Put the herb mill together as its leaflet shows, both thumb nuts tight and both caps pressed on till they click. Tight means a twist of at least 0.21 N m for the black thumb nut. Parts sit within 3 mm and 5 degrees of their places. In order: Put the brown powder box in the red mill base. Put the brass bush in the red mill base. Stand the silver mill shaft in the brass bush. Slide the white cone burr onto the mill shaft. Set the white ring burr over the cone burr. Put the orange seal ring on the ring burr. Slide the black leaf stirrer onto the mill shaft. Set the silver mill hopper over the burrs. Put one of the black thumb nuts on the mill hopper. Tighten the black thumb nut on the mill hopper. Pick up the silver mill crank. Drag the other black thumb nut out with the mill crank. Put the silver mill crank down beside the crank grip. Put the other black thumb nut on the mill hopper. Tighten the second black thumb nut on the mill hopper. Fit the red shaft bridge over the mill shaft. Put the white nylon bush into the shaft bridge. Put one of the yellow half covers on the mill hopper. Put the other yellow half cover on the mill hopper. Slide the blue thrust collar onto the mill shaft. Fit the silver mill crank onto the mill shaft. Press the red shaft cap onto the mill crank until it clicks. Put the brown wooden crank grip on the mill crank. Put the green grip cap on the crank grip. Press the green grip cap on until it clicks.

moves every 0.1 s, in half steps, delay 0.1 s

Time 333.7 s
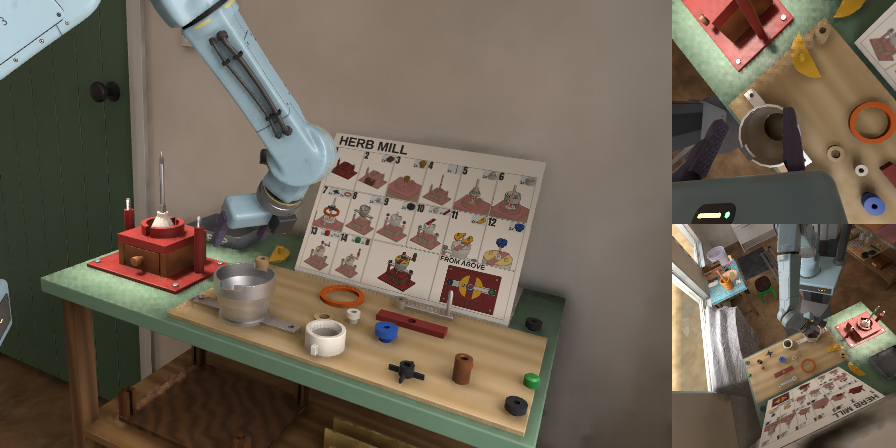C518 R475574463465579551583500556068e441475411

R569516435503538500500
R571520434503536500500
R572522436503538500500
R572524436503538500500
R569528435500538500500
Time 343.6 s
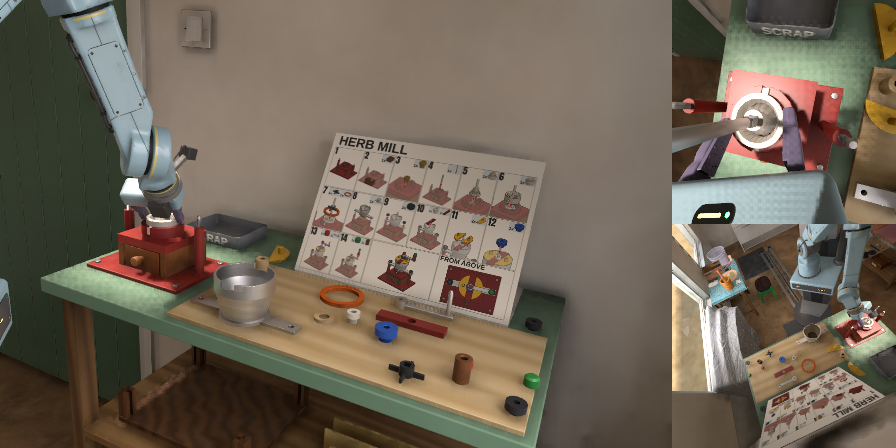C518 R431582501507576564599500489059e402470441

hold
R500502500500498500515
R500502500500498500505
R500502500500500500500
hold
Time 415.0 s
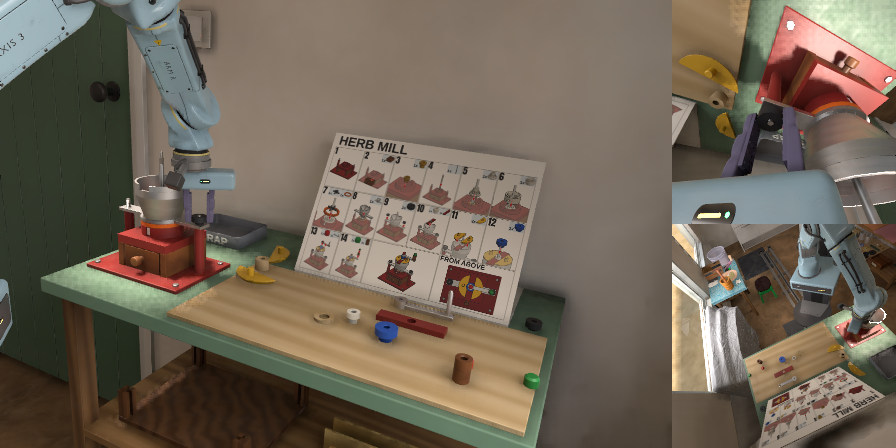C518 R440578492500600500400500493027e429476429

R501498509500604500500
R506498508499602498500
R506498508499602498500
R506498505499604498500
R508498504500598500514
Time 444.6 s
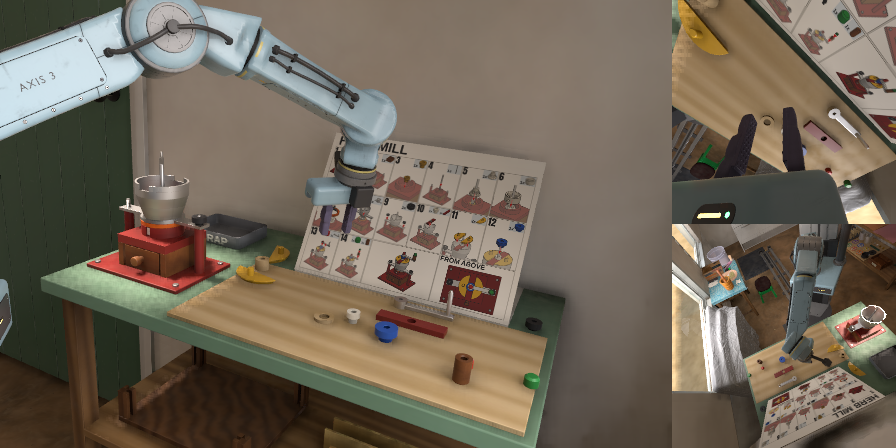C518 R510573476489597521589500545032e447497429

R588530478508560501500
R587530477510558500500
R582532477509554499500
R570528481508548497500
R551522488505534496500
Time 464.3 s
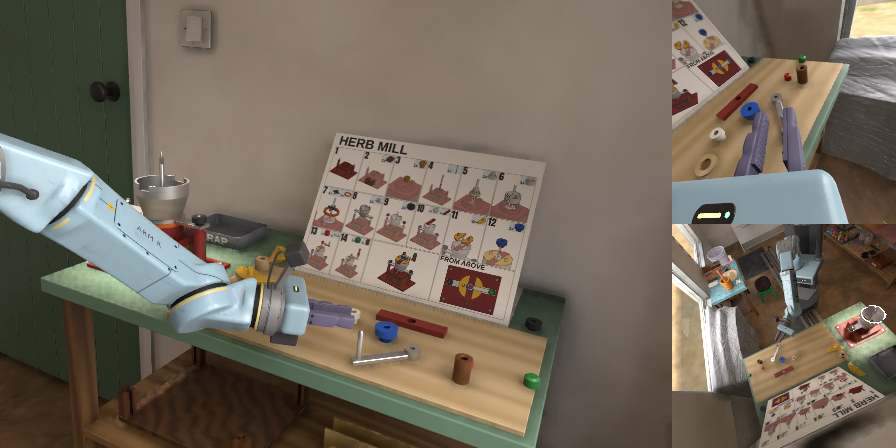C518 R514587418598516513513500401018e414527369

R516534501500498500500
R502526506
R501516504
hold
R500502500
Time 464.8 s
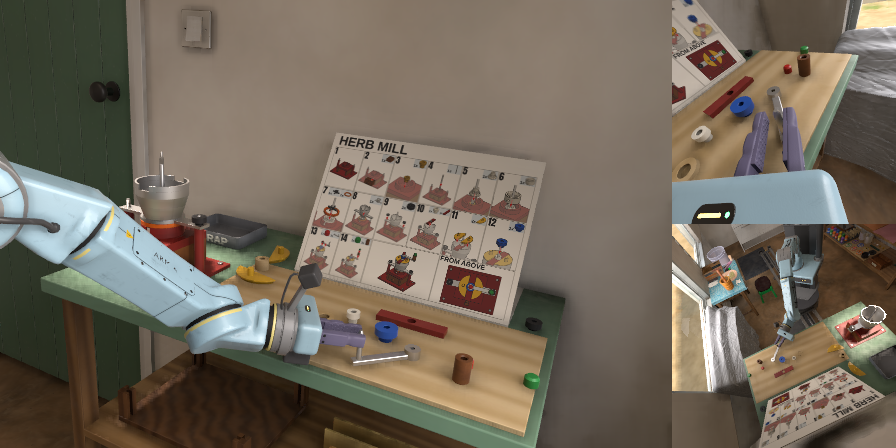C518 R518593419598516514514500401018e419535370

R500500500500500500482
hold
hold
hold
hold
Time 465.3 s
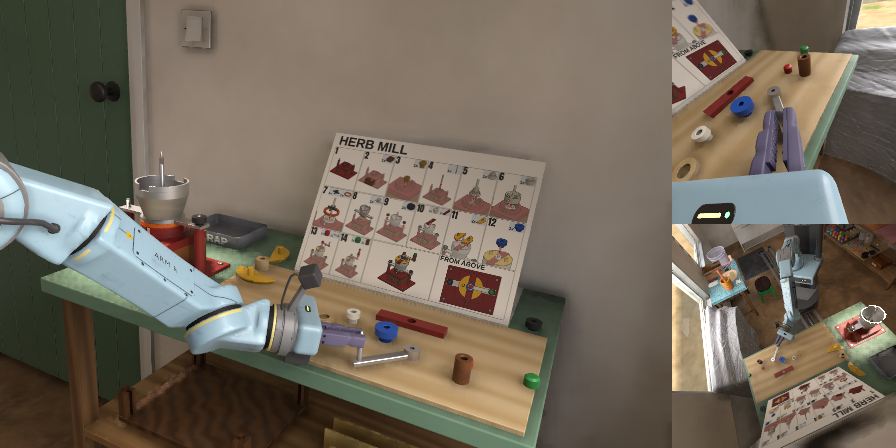C518 R518593419598516514514500401007e419535370

hold
R500484500
R499466498
R500448497501500502500
R504442495500500503500
R511440485499502508500
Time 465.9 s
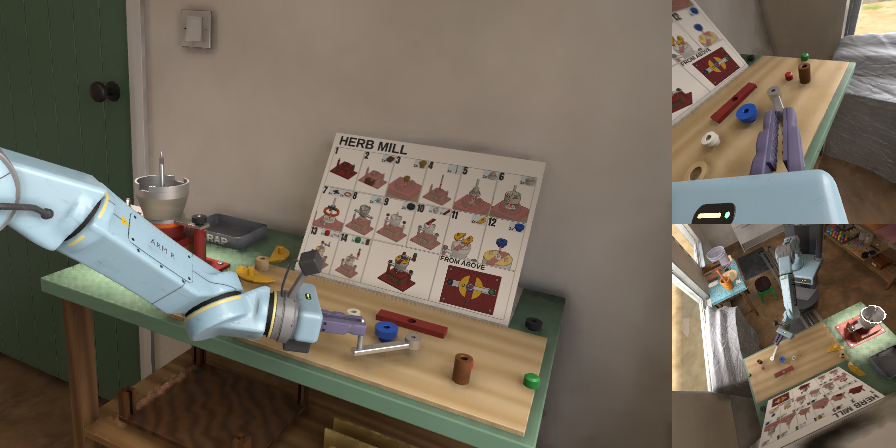C518 R518587419598516514514500401007e417531368

R518446474499504516500
R531456458499504523500
R540468446497504530500e520478446
R543480444496502528500e528490443
R542488445496498525500e529500447
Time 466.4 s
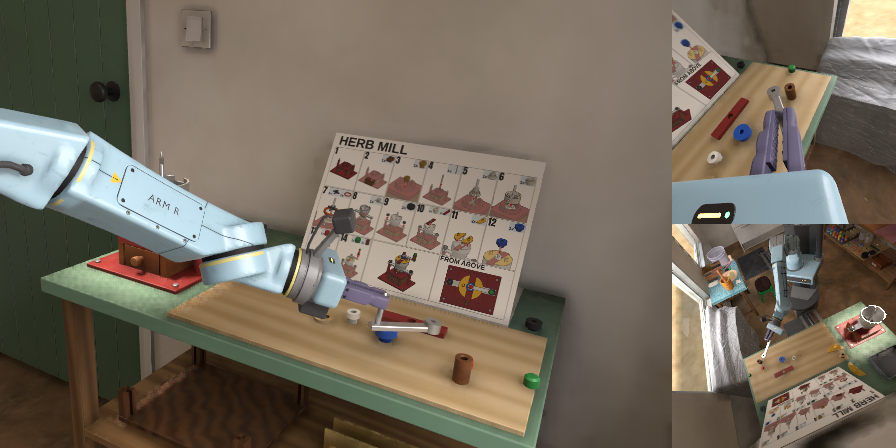C518 R524574410594533510511500401007e418522359

R544494441495496521500
R553498430493490517500
R558502426493484510500
R554508431494482502500
R545510446493482497500
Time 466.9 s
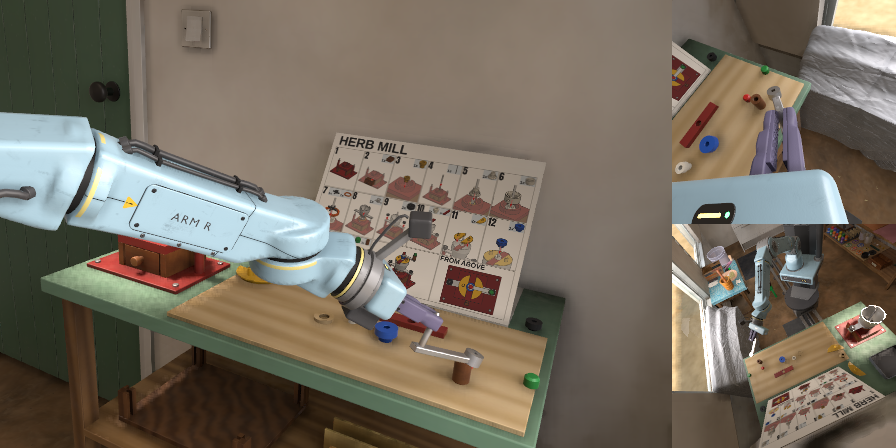C518 R538572392586549514518497402007e427525343

R532508462495484496500
R518506480496490495500
R507502493
hold
hold
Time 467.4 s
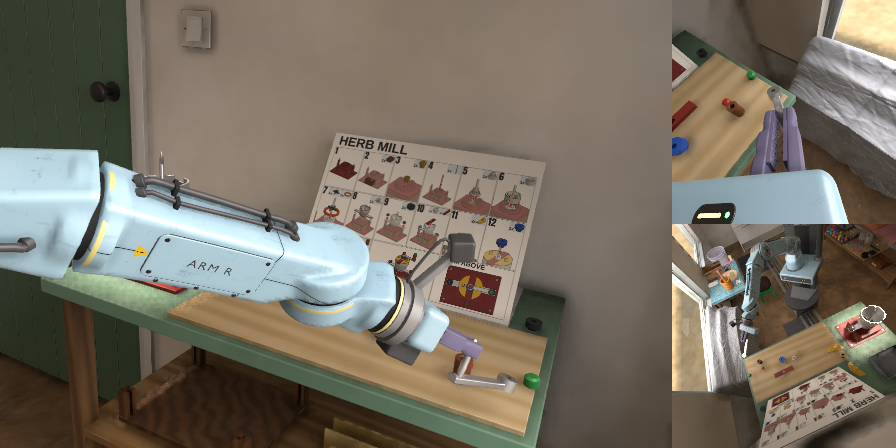C518 R545574383585547522529492405007e432529334

hold
B502502500
B507508500
B515516500
R501502502 B524525500
B530533500
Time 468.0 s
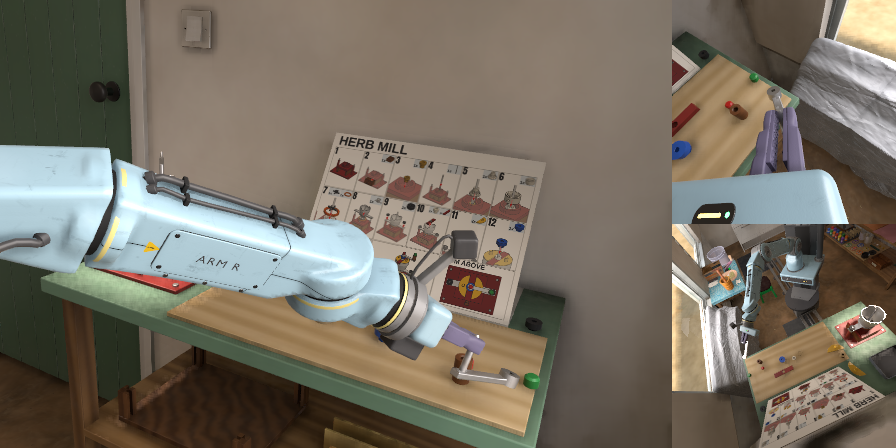C518 R547574387585547522529492405007e434529338

B535539500
B540543500
B543546500
B543548500
B542546500
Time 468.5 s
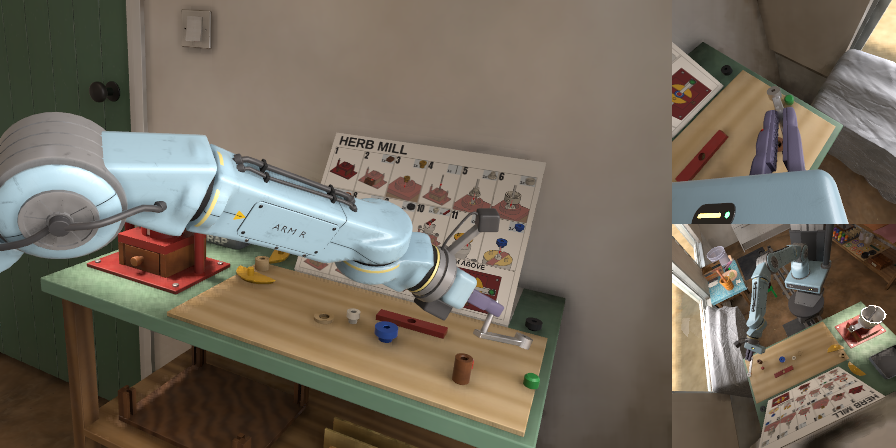C518 R561574414585548522529492405007e447529365

B540543500
B535538500
B530533500
B522525500
B514515500
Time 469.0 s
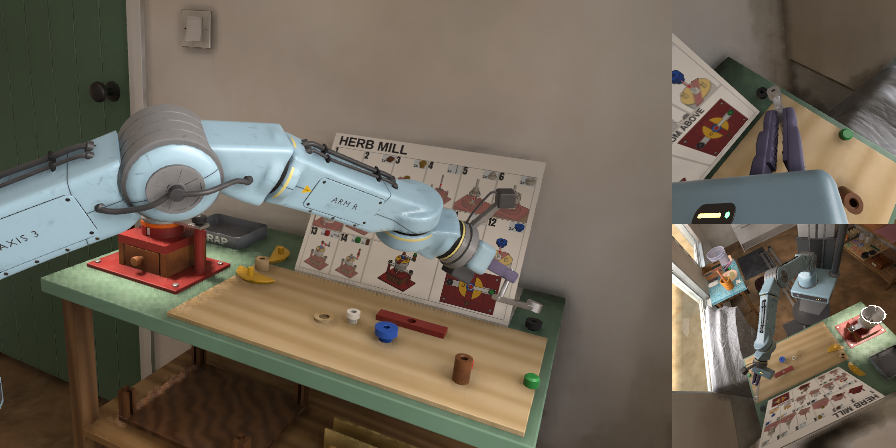C518 R574575441585548522529492404007e461529392

hold
hold
hold
R500500500500498500500
hold
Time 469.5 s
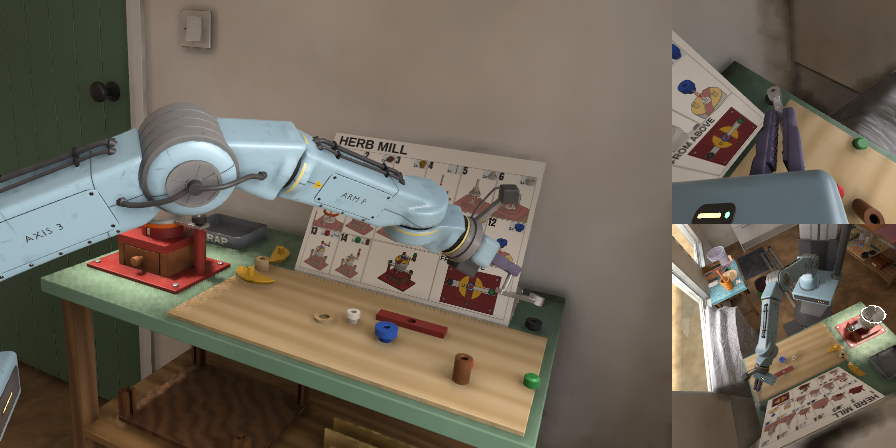C518 R576574446585548522529492405007e463529397

hold
hold
R509508513500498500500
R519516526500496500500
R526522536500496500500
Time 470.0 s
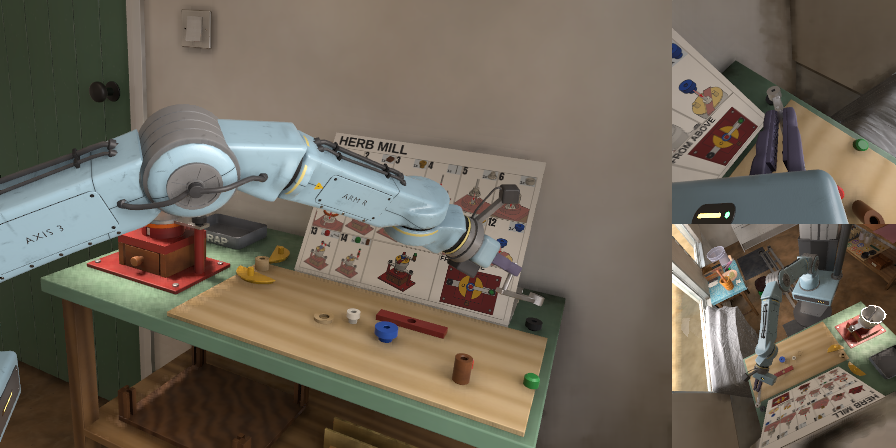C518 R577574446585547523530492405007e464531397

R527520540502494499500
R525524538502494499500
R523526528500496500500
R513524518500496500500
R506522505
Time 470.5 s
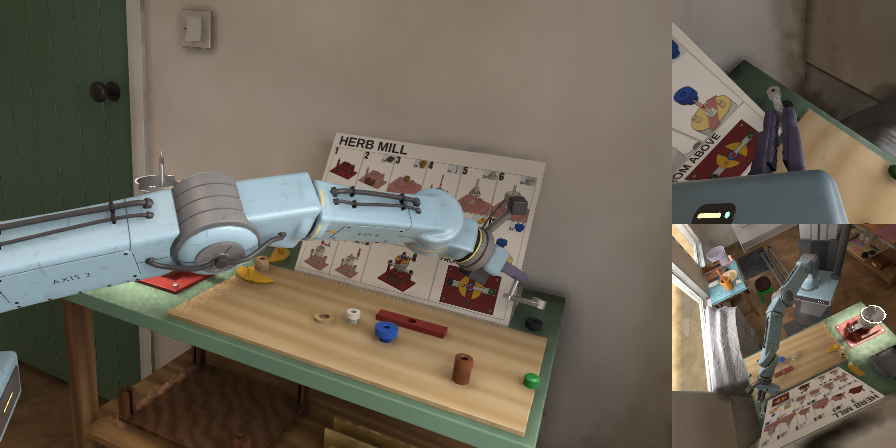C518 R584581456584548527534493406007e469551404

R501510502
hold
hold
hold
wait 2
R499500498
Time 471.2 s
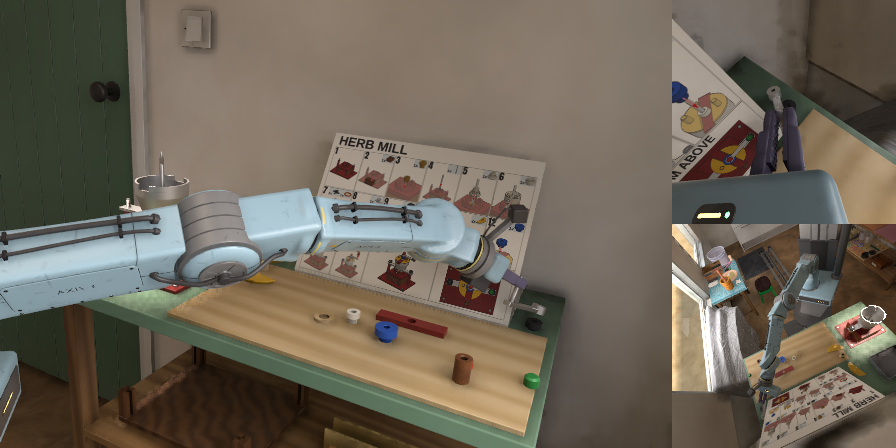C518 R584584457583548528535493407007e469555405

R499500496
hold
hold
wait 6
R500504500
R500510500502502499500
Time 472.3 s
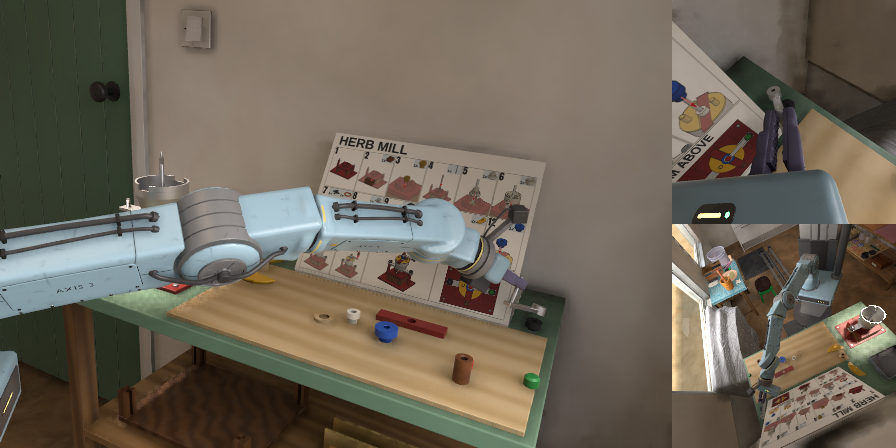C518 R584584456583548528535493407007e469554405

R500512500
R498508501
R497504500500502500500
R497500500500506500500
R496500498498508501500
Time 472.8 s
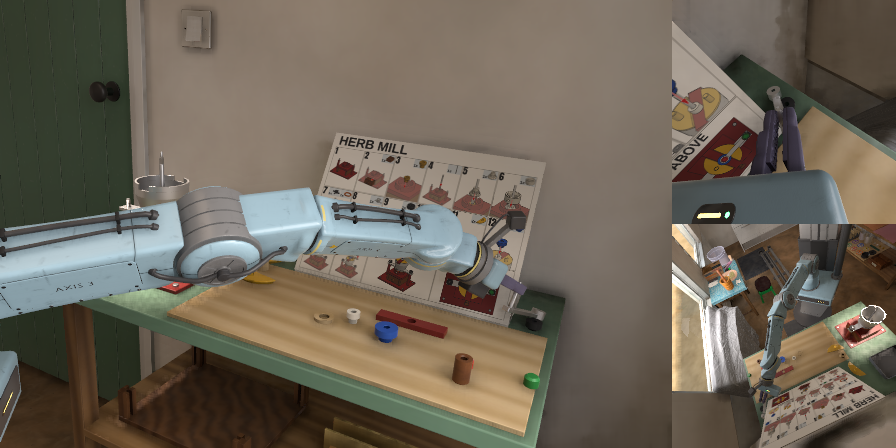C518 R584586456584547527534493406007e469554405

R496500498498508501500
R498500497500508500500
R496500498500508500500
R496500498500506500500
R496498498500506500500
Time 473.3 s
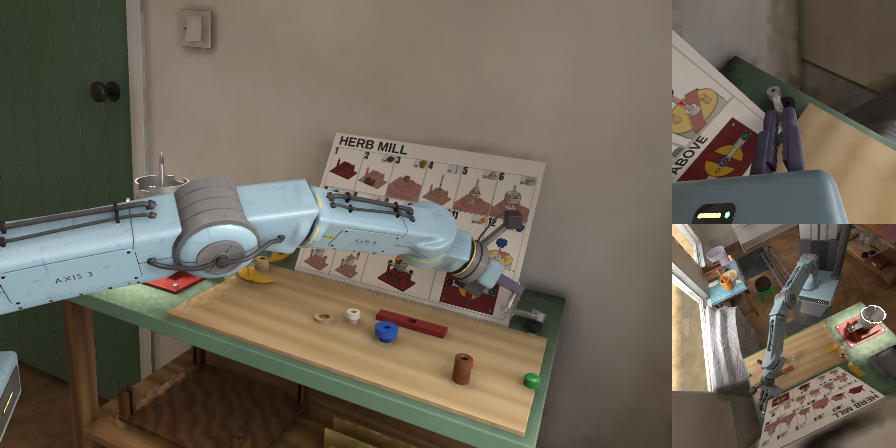C518 R583586456586547521527493404007e468551407

R496500498500508500500
R496500498500508500500
R498500497500506500500
R498500497500504500500
R496500498500504500500
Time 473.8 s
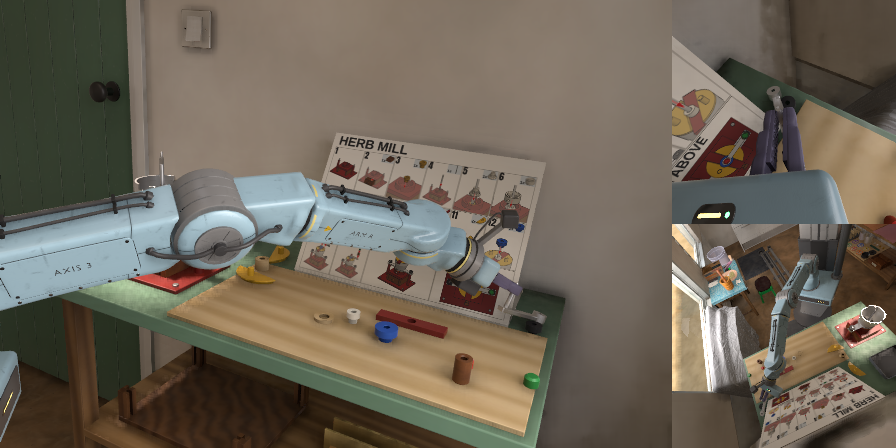C518 R582586455587547515521493402007e467549409

R496500498500504500500
R496500498500504500500
R496500498500504500500
R496500498500504500500
R496500498500504500500
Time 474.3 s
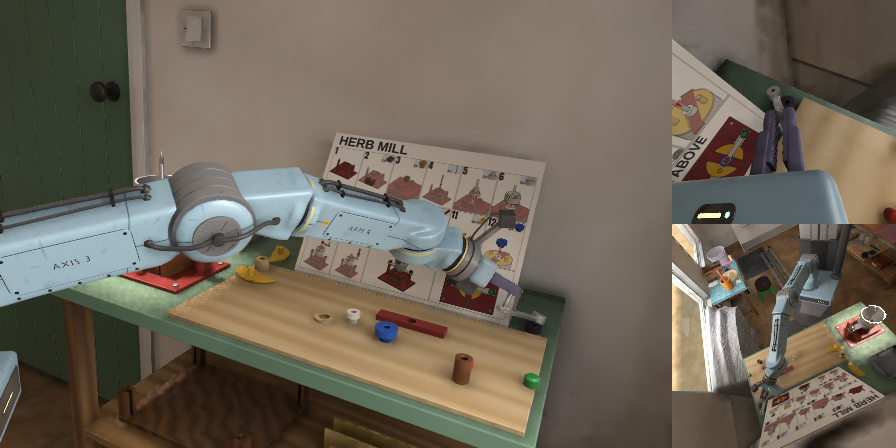C518 R581586455587547512517493402007e466547410

R498500497500504500500
R498500497500504500500
R496500498500504500500
R496500498500504500500
hold
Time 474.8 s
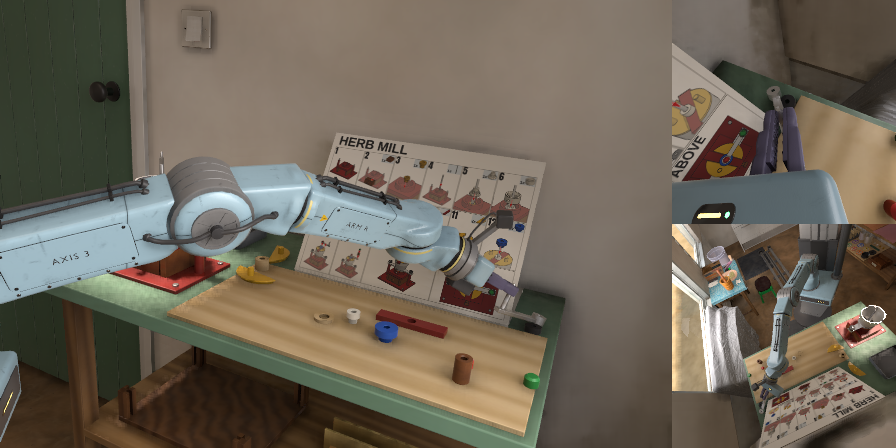C518 R580586454588547509514493401007e465546411

hold
R500500500498500501500
hold
hold
R500496500
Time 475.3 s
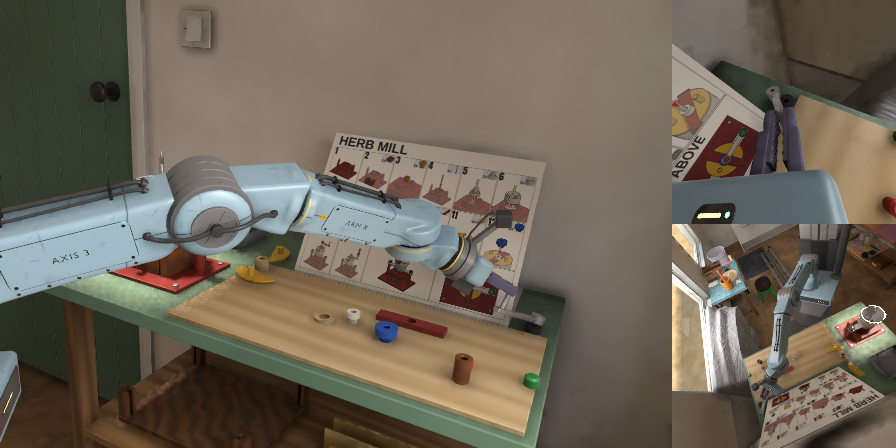C518 R580586454588547508513493401007e465546411

R500490503
R500484503
R500484500503500500500
R502490496508502504500
R501496492513504508500
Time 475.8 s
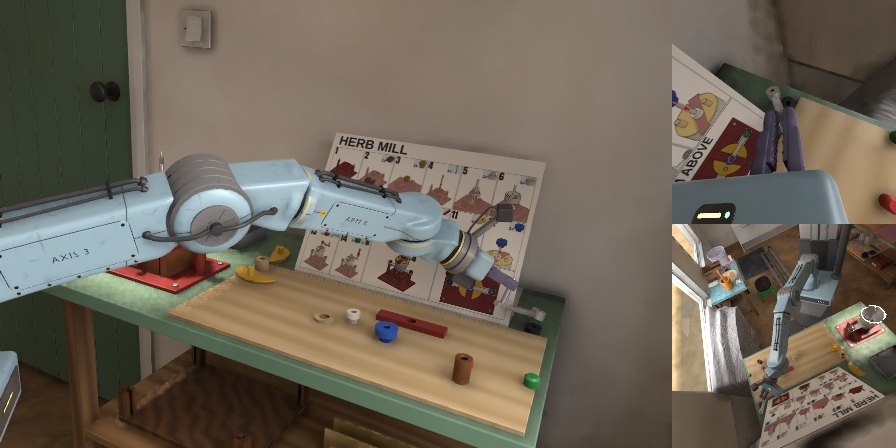C518 R580584454588548508512494401007e465545411

R500500490514504509500
R500498490516504508500
R501500492516504508500
R501500492513504508500
R501500494508502504500
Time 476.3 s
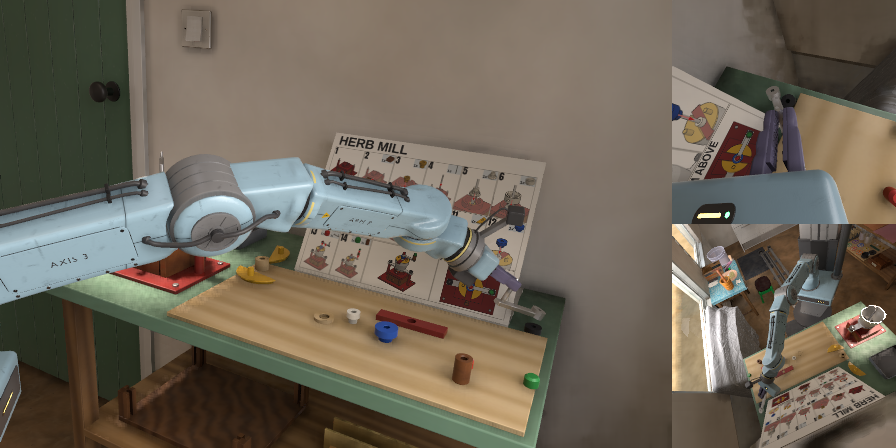C518 R580583452584553512509508401007e466545407

hold
hold
R500502500
R500504500501500502500
R500506500
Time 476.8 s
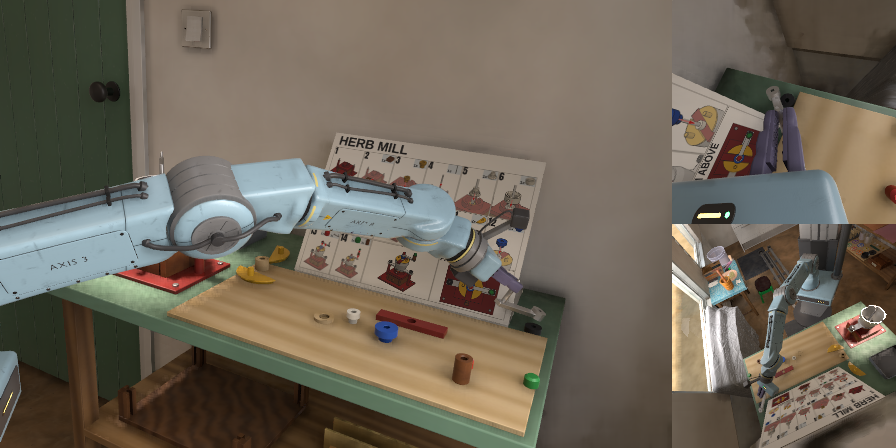C518 R581583451583554513507512401007e467545406

hold
R499502498
R496502498
hold
R496500498
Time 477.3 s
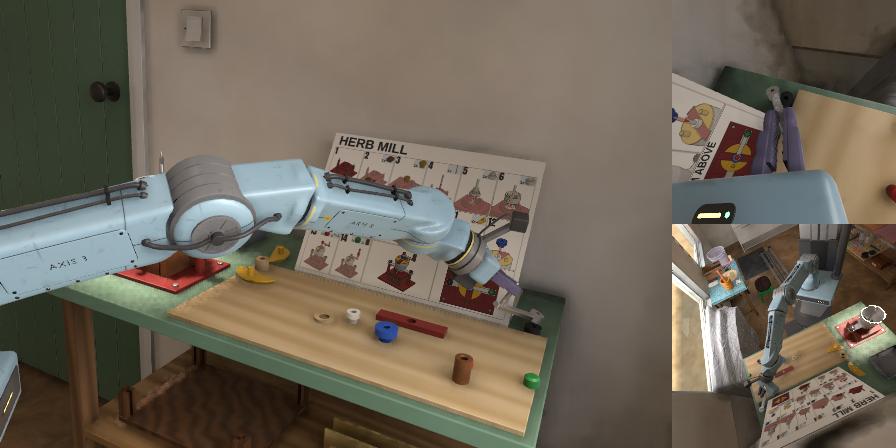C518 R580584451583555513507512401007e467545405

R497502500
R501502502
R502504503
R502504503
R501504504
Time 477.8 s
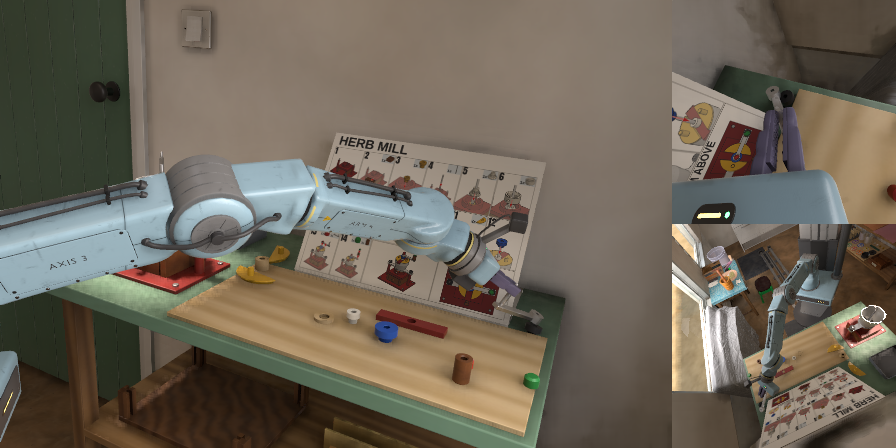C518 R580585451583555513507512401007e467545405

R501504504
R502502503
R502502503
R502502506
R501502504
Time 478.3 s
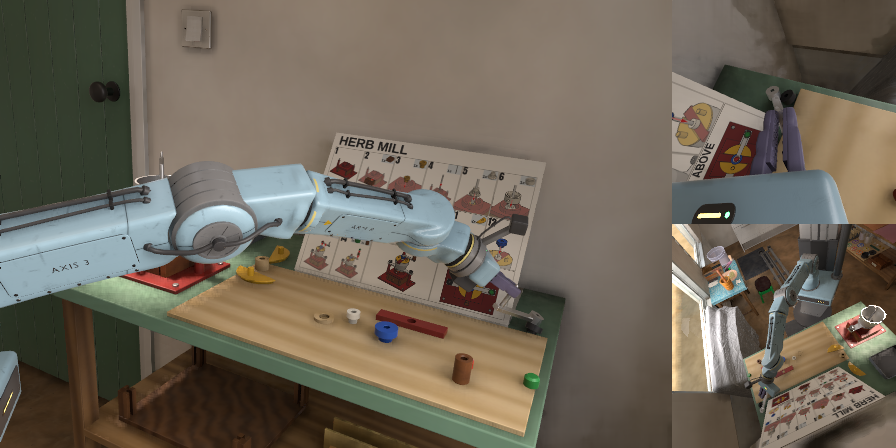C518 R581586452583555513507512401007e467547406

R498502501
R498502497
R496500495
R496500495
R495498496
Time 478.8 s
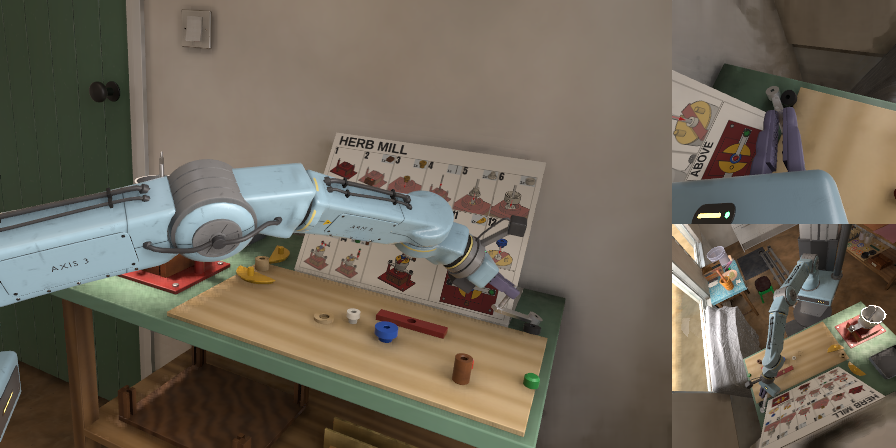C518 R580586452583555513507512401007e467546406

R495498496
hold
R498500497
R496502495
R495500496
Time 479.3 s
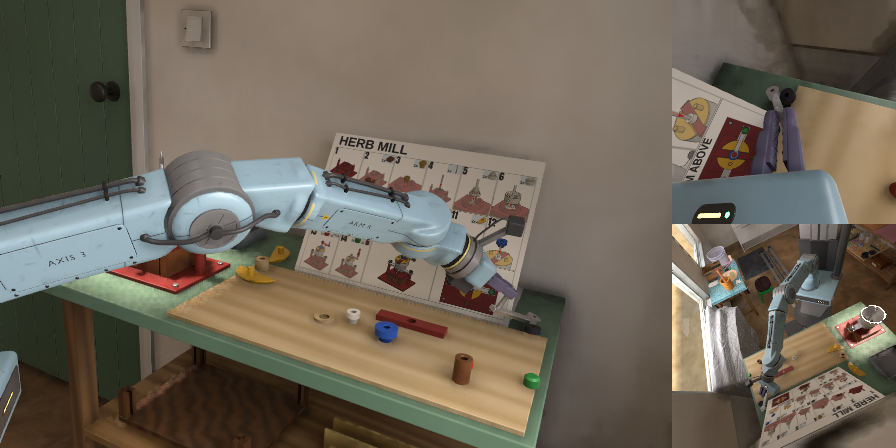C518 R579586451583555513507512401007e466543405

R495498496
R496498495
R499498496
R502498499
R503496500
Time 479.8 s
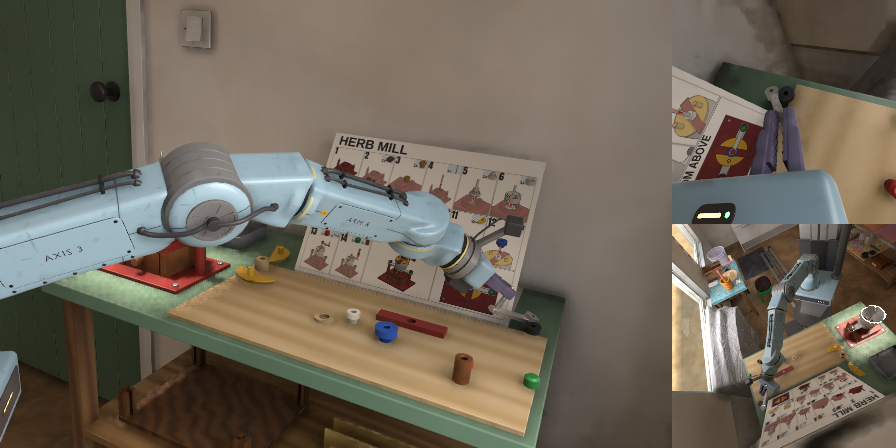C518 R578586450583555513508512401007e466541404

R503498500
R503496500
hold
R503496500
R503496500
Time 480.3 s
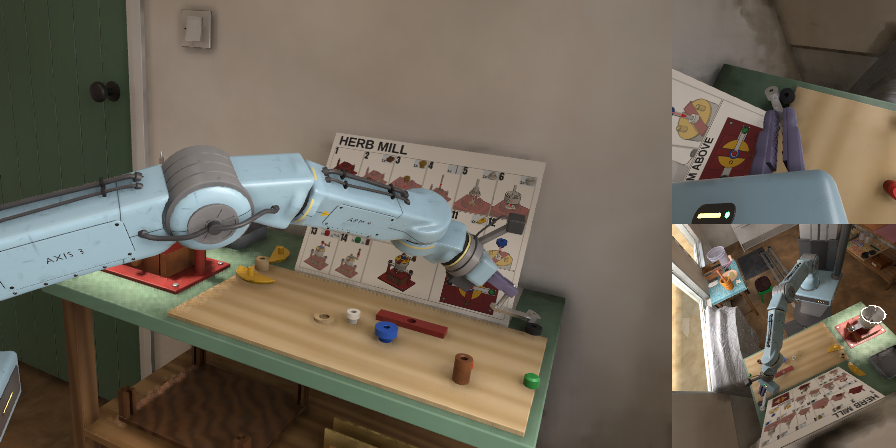C518 R579585450583555513507512401007e466542404

R503496500
R503494500
R503494500
R501492502
R500490503
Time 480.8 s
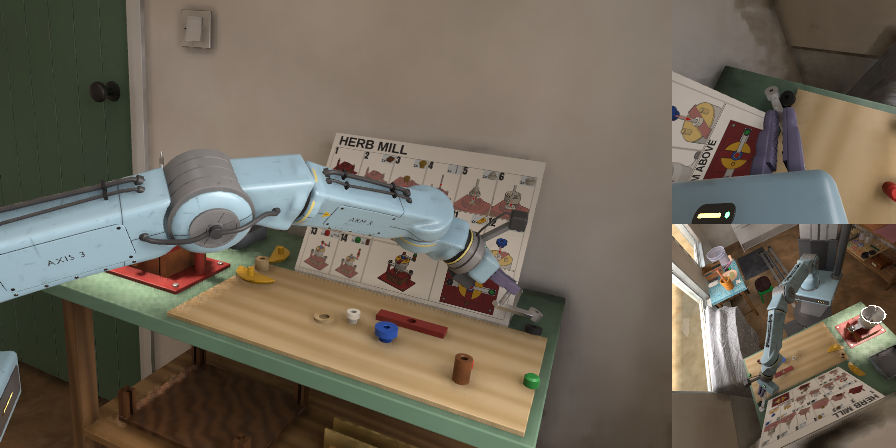C518 R580584450583555513507512401007e466543405

R500488503
R500484503
R502484503
hold
hold
